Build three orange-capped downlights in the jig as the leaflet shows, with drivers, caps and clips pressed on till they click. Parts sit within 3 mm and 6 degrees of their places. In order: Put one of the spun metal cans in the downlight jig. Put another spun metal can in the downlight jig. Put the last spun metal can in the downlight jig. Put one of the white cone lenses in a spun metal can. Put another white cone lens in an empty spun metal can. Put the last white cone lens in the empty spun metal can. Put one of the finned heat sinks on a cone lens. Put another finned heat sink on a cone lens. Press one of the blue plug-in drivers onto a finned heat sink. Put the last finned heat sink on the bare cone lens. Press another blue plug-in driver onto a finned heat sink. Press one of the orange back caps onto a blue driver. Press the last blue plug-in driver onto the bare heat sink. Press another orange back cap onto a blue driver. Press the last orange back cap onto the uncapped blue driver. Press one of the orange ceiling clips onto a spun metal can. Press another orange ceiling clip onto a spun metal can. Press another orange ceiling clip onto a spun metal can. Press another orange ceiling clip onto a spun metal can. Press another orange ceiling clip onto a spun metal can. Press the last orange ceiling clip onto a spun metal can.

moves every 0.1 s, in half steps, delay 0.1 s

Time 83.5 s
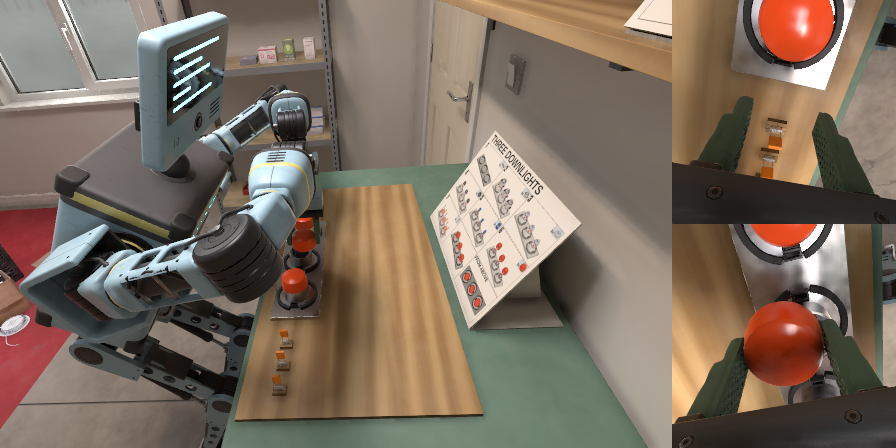C535 R468636431500600500400500503057e460582354 L464637484500600500400500502041e445590558

R489514519 L495532556
L497520533
L499510515
R501500498
hold
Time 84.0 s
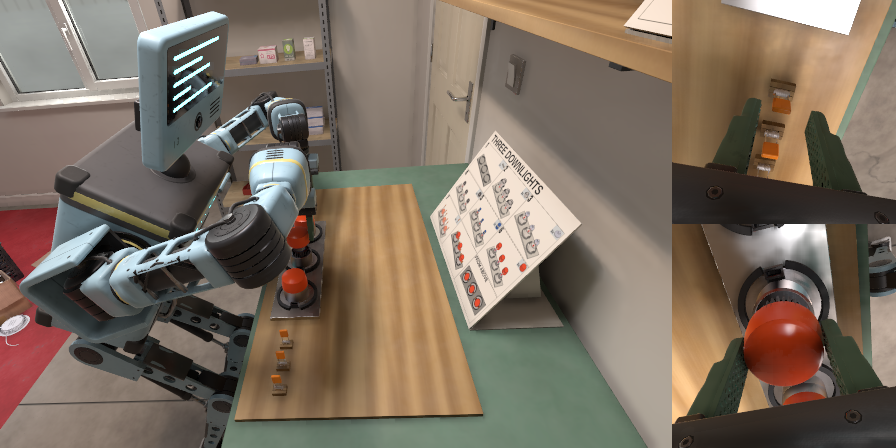C535 R465639436500600500400500503057e461583359 L463644497500600500400500503036e435597569

hold
R500504500 L503514499
R500508500 L503526497
R500516500 L501530498
R498524499 L500526500
